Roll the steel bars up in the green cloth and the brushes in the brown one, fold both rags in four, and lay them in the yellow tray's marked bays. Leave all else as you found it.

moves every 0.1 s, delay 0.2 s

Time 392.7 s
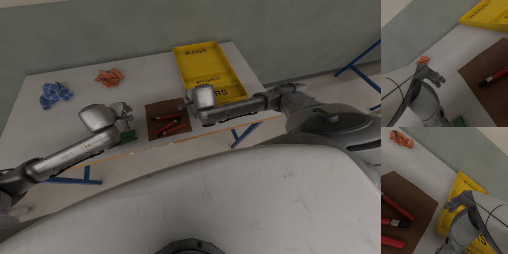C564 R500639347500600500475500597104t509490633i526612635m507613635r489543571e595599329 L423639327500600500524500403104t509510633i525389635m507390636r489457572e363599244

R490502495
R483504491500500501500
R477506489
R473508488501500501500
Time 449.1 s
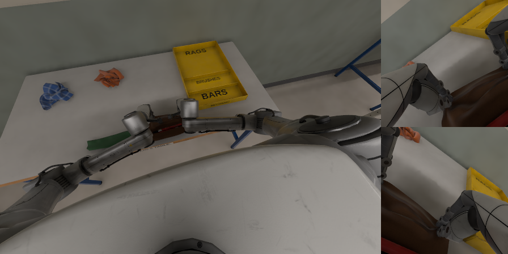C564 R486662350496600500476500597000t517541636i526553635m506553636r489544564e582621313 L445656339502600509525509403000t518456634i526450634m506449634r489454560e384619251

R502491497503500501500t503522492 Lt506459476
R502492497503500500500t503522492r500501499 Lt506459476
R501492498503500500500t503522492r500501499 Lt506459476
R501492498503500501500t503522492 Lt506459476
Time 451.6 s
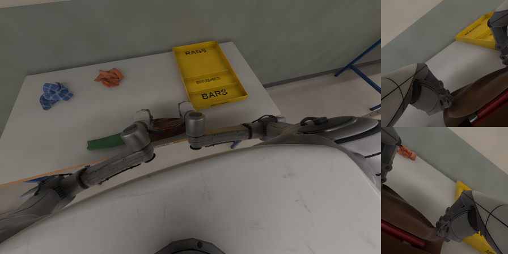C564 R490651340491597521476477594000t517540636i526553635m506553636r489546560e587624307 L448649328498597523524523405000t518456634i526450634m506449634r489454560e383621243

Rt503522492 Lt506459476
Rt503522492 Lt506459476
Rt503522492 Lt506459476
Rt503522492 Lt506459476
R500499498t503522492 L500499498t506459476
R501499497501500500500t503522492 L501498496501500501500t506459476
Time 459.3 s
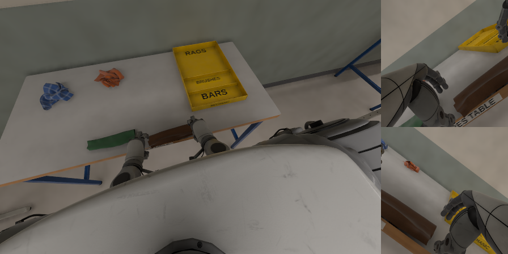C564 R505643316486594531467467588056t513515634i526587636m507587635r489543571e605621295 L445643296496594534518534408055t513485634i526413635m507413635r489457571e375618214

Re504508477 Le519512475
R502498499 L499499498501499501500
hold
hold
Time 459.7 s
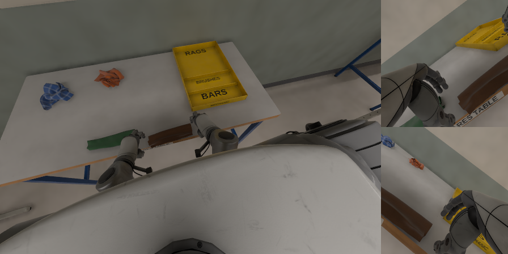C564 R507641317487596526463471589056t513515634i526587636m507587635r489543571e607622289 L443641296497595530518530406055t513485634i526413635m507413635r489457571e382622205

R500500499
hold
hold
hold
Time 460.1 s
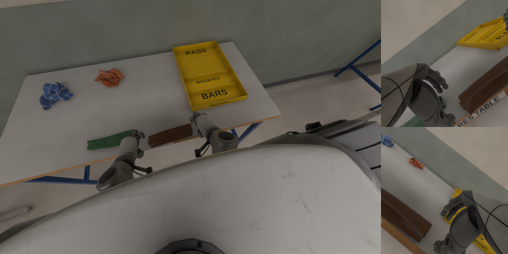C564 R507641317487596526464471589056t513515634i526587636m507587635r489543571e607622288 L443641295497595530518530406055t513485634i526413635m507413635r489457571e382622204

L501500499
hold
hold
hold
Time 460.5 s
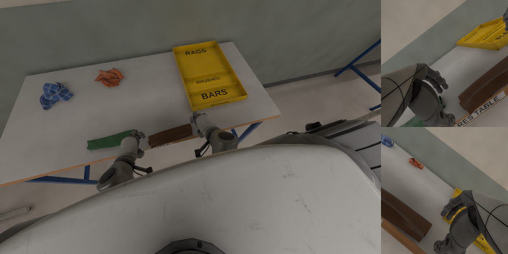C564 R507641317487596526464471589056t513515634i526587636m507587635r489543571e607622288 L443641295497595530518530406055t513485634i526413635m507413635r489457571e383622204

B501503500
B505509500
B509517500
B513526500
B517535499
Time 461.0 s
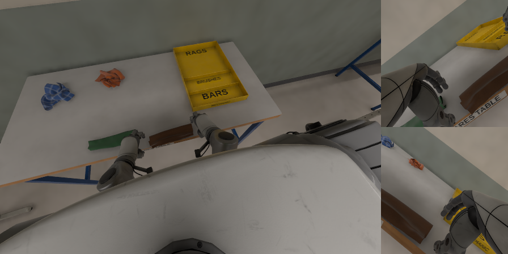C564 R506641317487596526464471589056t513515634i525587636m507587635r489543571e606622288 L443641295496595530518530406055t513485634i526413635m507413635r489457571e381622204

B522542499
B525548500
B527553500
B529557499
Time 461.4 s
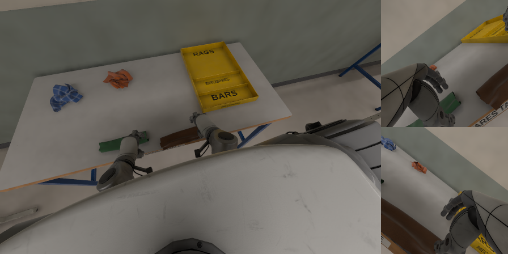C564 R507641317487596526464471589056t513515634i526587636m507587635r489543571e606623288 L443641295497595530518530406055t513485634i526413635m507413635r489457571e382622204

B531560499
B532563499
B533565500
B533564500
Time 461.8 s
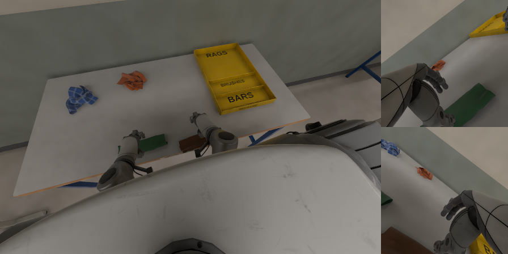C564 R507641317487596526464471589056t513515634i526587636m507587635r489543571e607622288 L443641295497595530518530406055t513485634i526413635m507413635r489457571e382622204

B532562499
B530559499
B528556499
B526551500
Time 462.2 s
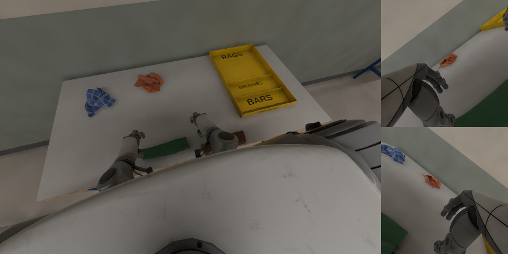C564 R507641317488596526464471589056t513515634i526587636m507587635r489543571e608622288 L444641295497595530518530406055t513485634i526413635m507413635r489457571e383622203

B523545500
B519538500
B516530499
B512522499
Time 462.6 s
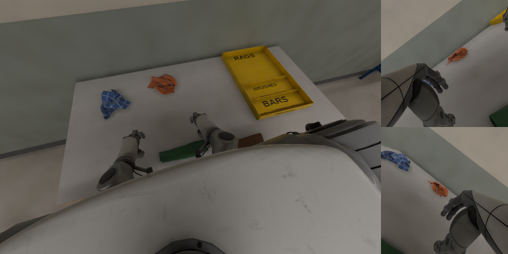C564 R508641317488596526464471589056t513515634i526587636m507587635r489543571e608622287 L444642295497595530519530406055t513485634i526413635m507413635r489457571e384622203

B507514500
hold
hold
hold
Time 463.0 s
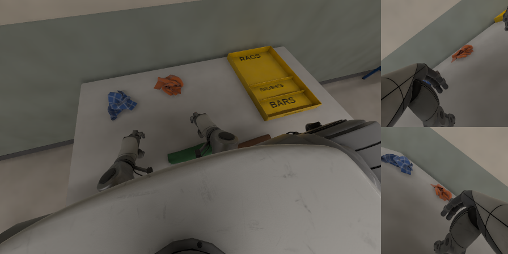C564 R508641317488596526464471589056t513515634i526587636m507587635r489543571e608622287 L444642295497595530518530406055t513485634i526413635m507413635r489457571e384622203

hold
hold
hold
hold
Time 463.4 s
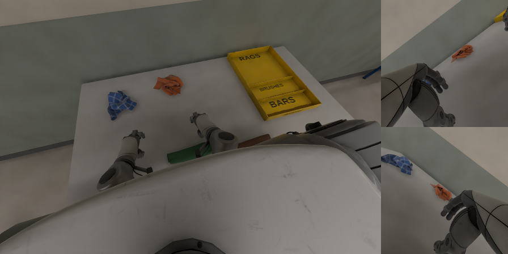C564 R507641317487596526464471589056t513515634i526587636m507587635r489543571e607622288 L443641295497595530518530406055t513485634i526413635m507413635r489457571e382622204

hold
L501499508t500497500i500502500m500502500
L500499519499499500500t501495500i500505500m500505500
L500498532498498499500t501495500
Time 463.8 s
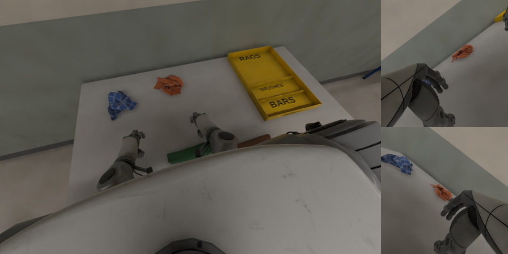C564 R507641317487596526464471589056t513515634i526587636m507587635r489543571e607622288 L443641297497595530518530406055t513485634i526414635m507414635r489457571e383623205

L500497541497497499500t501496500i500505500m500505500e508510547
L501497548497496499500t501496500i500504500m500504500e509508554
L501496551497496499500t500499500i500501500m500501500e511505555
L501496552497496499500t500493499i499503499m500503499r500500498e512503553
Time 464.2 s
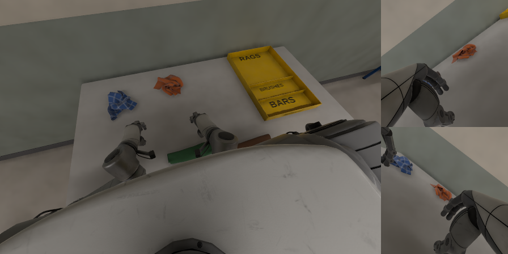C564 R507641317487596526464471589056t513515634i526587636m507587635r489543571e607622288 L443641313497597526523526406043t514479634i526420635m507420635r489457571e386626223

L501496552497497499500t500499500i500501500m500501500r500500501e512500551
L500496552497497499500t500497500i500502500m500502500r500499500e512497549
L500496552497496499500t500492499i500505500m500504500r500499498e513494547
L500496552498496499500t500500501i500499500m500500501r500500501e514492545
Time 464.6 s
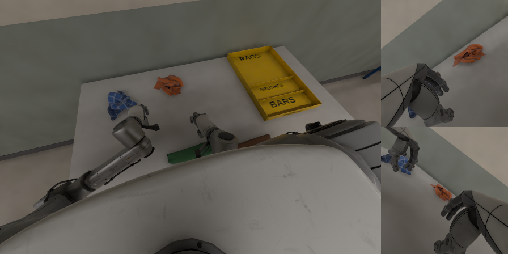C564 R507641317487596526464471589056t513515634i526587636m507587635r489543571e607623287 L443640335498598520528520406038t514476634i526422635m507422635r489457571e391626244

L500496553498496499500t499503500i500498500r500501501e514490544
L500497553498496499500t499506501e515488543
L500497552498496499500e516486542
L500497552498497499500e517484540
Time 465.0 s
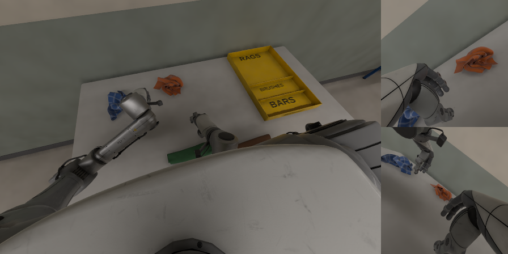C564 R507641317487596526464471589056t513515634i526587636m507587635r489543571e607622287 L444639357498599515533515407038t514476634i526421635m507422636r489457571e397622263

L500497552498497499500e518482540
L499498551498496499500e519481538
L499501548497496499500e520481536
L499506545497496498500e521481532
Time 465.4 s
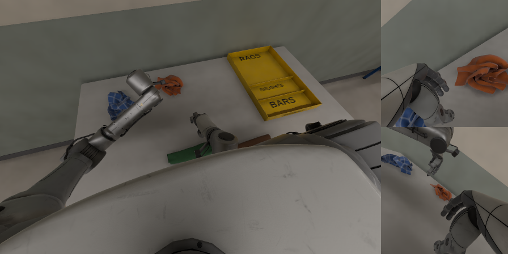C564 R507641317487596526464471589056t513515634i526587636m507587635r489543571e607623287 L444639379499599510538510408040t514477634i526421635m507422636r489457571e405615280

L499511541498496498500
L498515537498496498500
L498518532498497499500
L498520526498497499500
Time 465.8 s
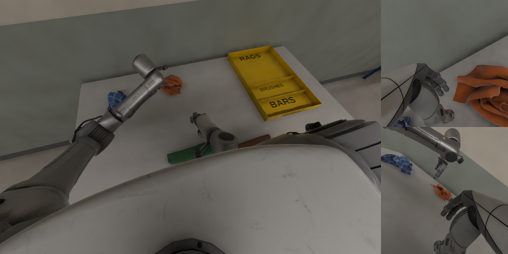C564 R507641317487596526464471589056t513515634i526587636m507587635r489543571e607623287 L444643397502600504544503410040t514477634i526421635m507422636r489457571e414607293

L499521518
L499521510
L498522503501499500500
L498522499
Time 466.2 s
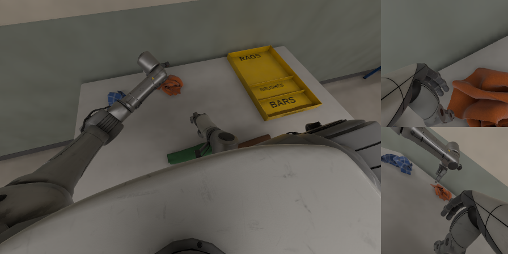C564 R507641316487596526464471589056t513515634i526587636m507587635r489543571e607623287 L444652405503600501546500411040t514477634i526421635m507422636r489457571e422603298

L498520499
L499515499
L500510499
L500506498
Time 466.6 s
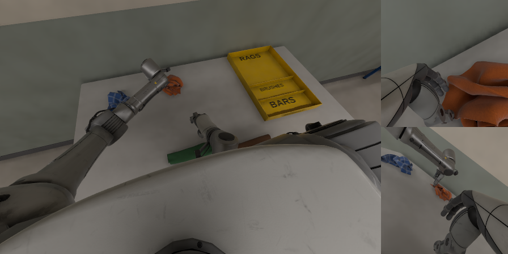C564 R507641316487596526464471589056t513515634i526587636m507587635r489543571e607622287 L444660406503600501547500412040t514477634i526421635m507422636r489457571e425605298

L499503498
Lm500499500
hold
hold
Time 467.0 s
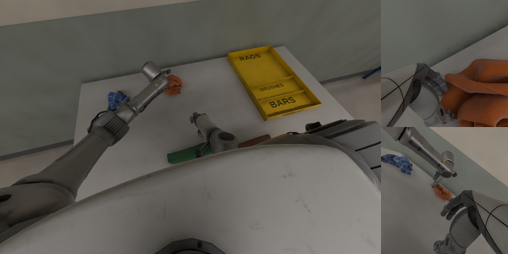C564 R507641317487596526464471589056t513515634i526587636m507587635r489543571e607622287 L444662406503600502547500412039t514477634i526421635m507422635r489457571e426605298

hold
Lt500498500i500501500m500501500
Lt501495500i500504500m500504500
hold
Lt501495500i500504500m500504500
Lt501495500i500504500m500504500
Lt501495500m500504501
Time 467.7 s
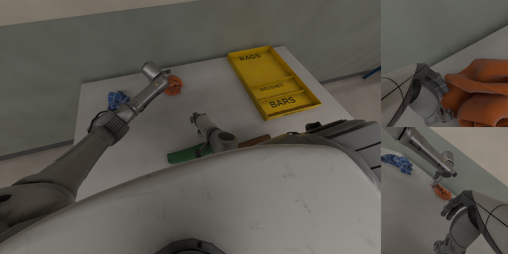C564 R507641317487596526464471589056t513515634i526587636m507587635r489543571e607622287 L444662406503600502547500411033t514474634i526425635m507426635r489457571e426605298

Lt501495500i500504501m500504501
Lt501495500i500504500m500504500
Lt501495500i500505500m500505500
Lt501495500i500506500m500505500
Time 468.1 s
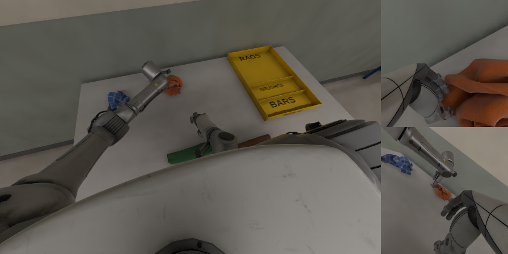C564 R507641317487596526464471589056t513515634i526587636m507587635r489543571e607622287 L444662406503600502547500412024t515470634i526429636m507431635r489457571e426605298

Lt501494500i500505500m500505500
Lt501494500i500506500m500505500
Lt501494500i500506500m500505500
Lt501494500i500506500m500505500
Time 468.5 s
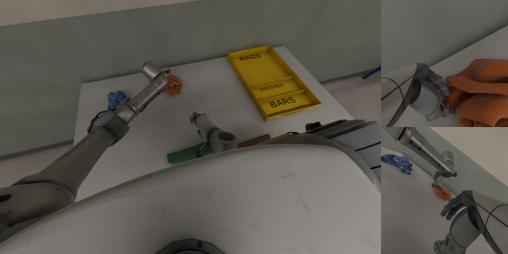C564 R507641317487596526464471589056t513515634i526587636m507587635r489543571e607622287 L444662406503600502547500411013t516466635i526435636m507437635r489457571e426605298

Lt501493499i500506499m500505500
Lt501493499i500507499m500505500
Lt501493500i500506500m500505500
Lt501495500m500505500
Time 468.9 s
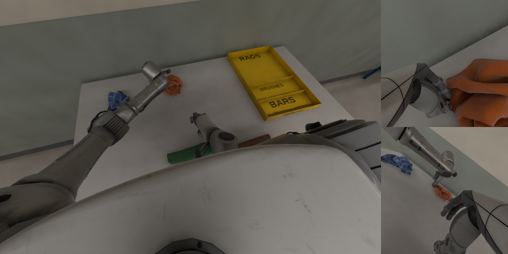C564 R507641317487596526464471589056t513515634i526587636m507587635r489543571e607622287 L444662406503600502547500412001t517460635i526443635m507443635r489457571e426605298

Lt500500499i499505499m500505500
Lt501491497i498506498m500504498r500500499
Lt502483495i497508497m499507497r500500497
L499503498t503477492i497510496m499508495
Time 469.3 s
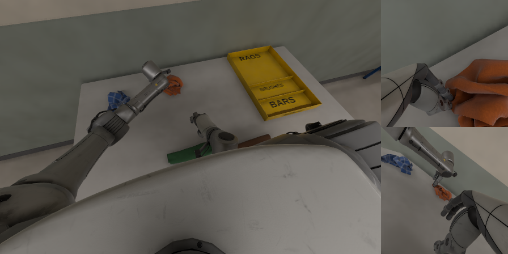C564 R507641317487596526464471589056t513515634i526587636m507587635r489543571e607622287 L444662406503600502547500412000t517460635i526446636m507447636r489457571e426605298

Lt503478492r500500497
Lt502479492r500500497
Lt502479493r500500497
Lt502479493r500500497
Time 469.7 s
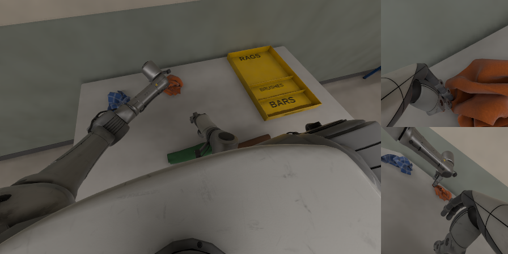C564 R507641317487596526464471589056t513515634i526587636m507587635r489543571e607622287 L444662406503600502547500411000t517458635i527446636m506447635r489457567e426605298

Lt502479493i496510496r500499497
Lt502479492i496511496r500499497
Lt502479492r500499497
Lt502479492
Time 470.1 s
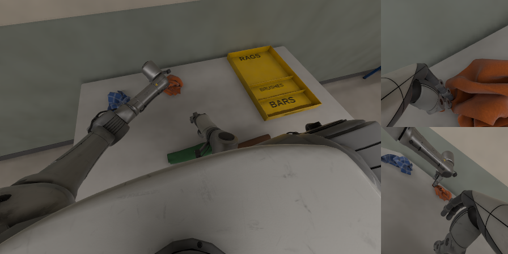C564 R507641317487596526464471589056t513515634i526587636m507587635r489543571e607622287 L444662406503600502547500411000t517457635i527445636m506446635r489456564e426605298

L499500498t502479492m499509495r500499498
L499498498t502479492
L498493498501500500500t502480492r500498499
L498487497502500501500t502480493e492498500
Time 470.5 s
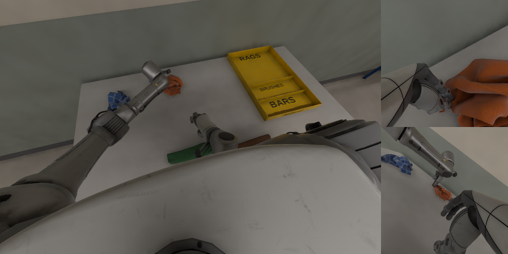C564 R507641317487596526464471589056t513515634i526587636m507587635r489543571e607622287 L444662406503600501547500412000t517457635i527446636m506447635r489455561e426605298

L499484497t501485494
L500484497t501485494m500503499
L499485497501500500500t501485494
L499487498t501485494
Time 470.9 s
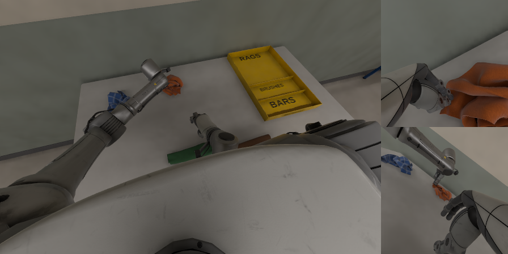C564 R507641316487596526464471589056t513515634i526587636m507587635r489543571e607622287 L444656405502600503547502412000t518451634i527446636m505453632r489453560e423605297

L499490498501500501500t501485494
L500493498t501485494
Lt501485494
Lt499503501i498499500m501492503r500501502
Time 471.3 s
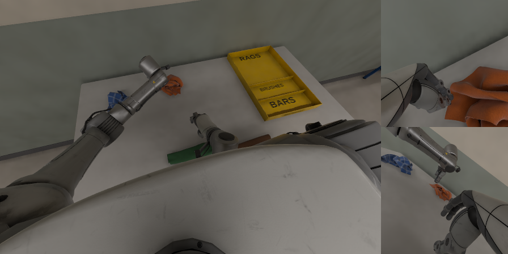C564 R507641316487596526464471589056t513515634i526587636m507587635r489543571e607622287 L443652405501600505547504412000t518451634i528446636m505453633r489453560e421605297

L499499499r500502505
Lr500502507
Lt500499499i498503498m501497501
Lt499500500i499503499r500501503
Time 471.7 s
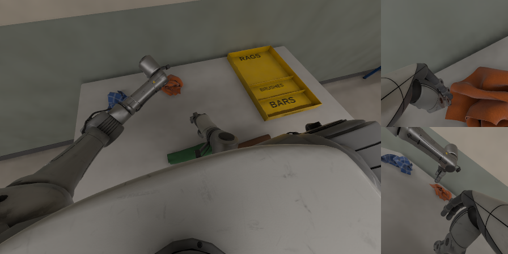C564 R507641316487596526464471589056t513515634i526587636m507587635r489543571e607622287 L443652405501600505547504412000t518452634i526443636m506449634r489455565e421605297

Lt500499500r500501502
L498498499t500499499i499504499r500500501
Lt500501500i499503499m500497502
hold
Lt500500499i499503499
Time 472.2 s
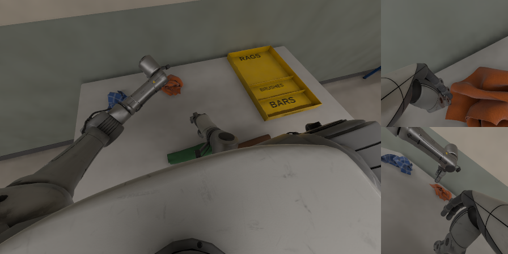C564 R507641316487596526464471589056t513515634i526587636m507587635r489543571e607622287 L443652405501600505547504412000t518452634i526443636m506449633r489456569e421604297

Lm499497501r500500499
Lt500499499
Lr500500498
Lt499502501i500498501m500498501
Lt497516503i501483503m499505491
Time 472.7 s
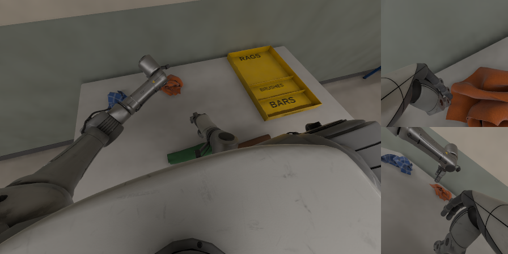C564 R507641316487596526464471589056t513515634i526587636m507587635r489543571e607622287 L443652405501600505547504412000t518452633i526443636m505448633r489456568e421604297

Lt495532504i499465503m499511470r500500502
Lt492545502i492453498m501506455r500501503
Lt493540498i493460496m501498459r500501504
Lt496527496i493477494
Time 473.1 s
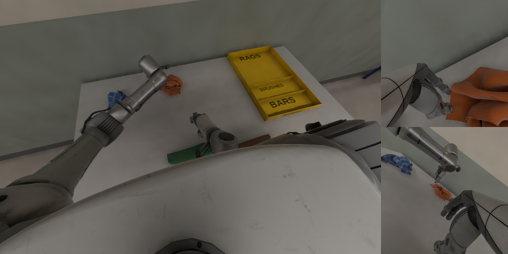C564 R507641316487596526464471589056t513515634i526587636m507587635r489543571e607622287 L443652405501600505547504412030t513481637i525411640m506459604r489456568e421604297

Lt498516496i496491497r500500502
Lm500499498
Lt500501500i498499500m500500499
L500500498t501493501i499504500
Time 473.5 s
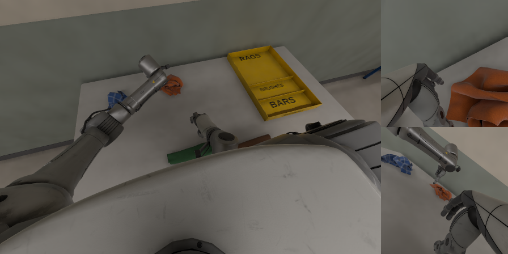C564 R507641316487596526464471589056t513515634i526587636m507587635r489543571e607622287 L443652405501600505547504412072t509510633i517390635m506453581r489457571e421604297

L500500498500499500500t502489501i499508501
L500500498500498500500t502488500i500509500
L499500499500498500500t502490500i500510500
L500501499500497500500t502490500i500510500
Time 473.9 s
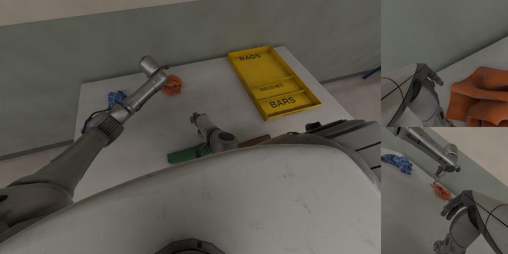C564 R507641316487596526464471589056t513515634i526587636m507587635r489543571e607622287 L443652405501600505548504412058t510499634i516397636m506453580r489457571e421605297

L500501499500497500500t502490500i500510500
L500501498500497500500t502489500i500511500
L500501498499497500500t502489500i500511500
L500502499499496500500t502490500i500511500
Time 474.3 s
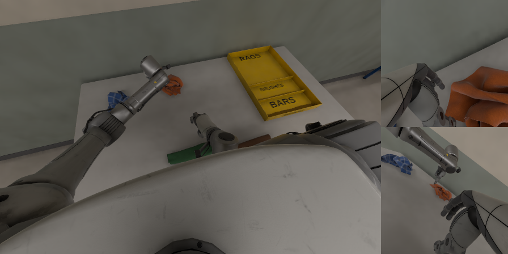C564 R507641316487596526464471589056t513515634i526587636m507587635r489543571e607622287 L443653405501600504551503414039t512487634i516410636m506453580r489457571e423605297

L500501499500496500500t500498500i500504500m500500499r500500499
L500501499500497501500t499504500m501500500r499500500
L500502498500497501500t500503500i500502500r499500500
L500501498500497500500t501498500m500500501r500500501
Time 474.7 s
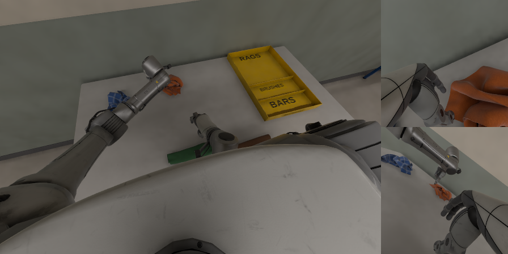C564 R507641316487596526464471589056t513515634i526587636m507587635r489543571e607622287 L443654405500600503556503417029t513481634i517418636m507453580r489457571e425604298

L500501498500497500500t501495500r501500500
L499501499500497500500t501495500
L500502499500496500500t500494500i500507499m500500499r500500499
L500501499499496500500t500501500i500501500
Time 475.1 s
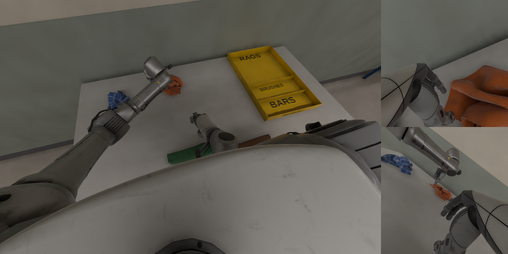C564 R507641316487596526464471589056t513515634i526587636m507587635r489543571e607622287 L443655405500600503559503420026t514479634i517421636m507453581r489457571e427604298

L501501499499497501500t500500501m500500499r499500500
L500501498500497501500t500501500m500500501r500500501
L499502498500497500500
L499502498500497500500
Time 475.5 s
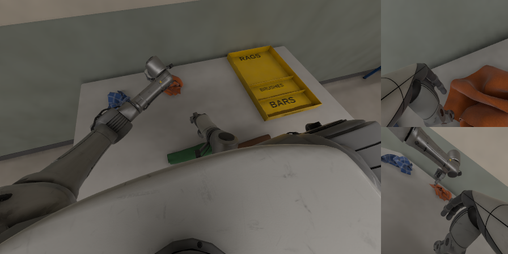C564 R507641316487596526464471589056t513515634i526587636m507587635r489543571e607622287 L444656405499600502563502423024t514478635i517422636m507453580r489457571e429603299

L500501499500496500500
L501501499500496500500
L500501499499497500500
hold
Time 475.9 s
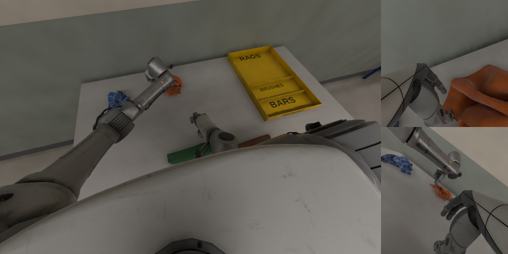C564 R507641316487596526464471589056t513515634i526587636m507587635r489543571e607622287 L444657405499600502567502426023t514477634i517422636m507453581r489457572e432603300

L500499498500499500500
L500500498
hold
hold
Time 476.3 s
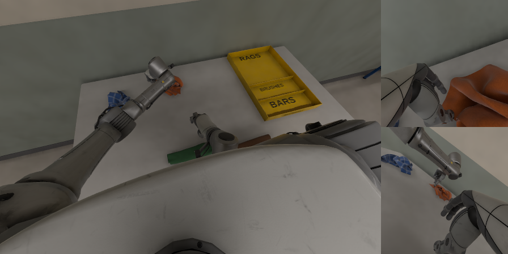C564 R507641316487596526464471589056t513515634i526587636m507587635r489543571e607623287 L444658404499600501569501428023t514477634i517422636m507453581r489457572e433603300

L500501499500501501500
L500503499501503501500
L501506498501504501500
L501508498501504500500
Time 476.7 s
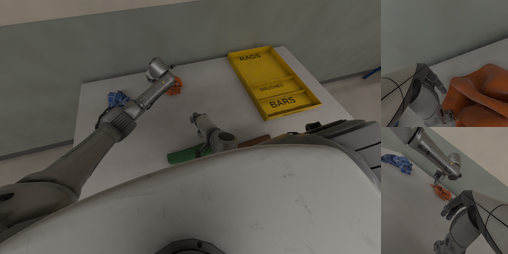C564 R507641316487596526464471589056t513515634i526587636m507587635r489543571e607622287 L444659405498600501567502426023t514477634i517422636m507453581r489457572e433603300

L500507498501503500500
L500505498
L500504498
hold
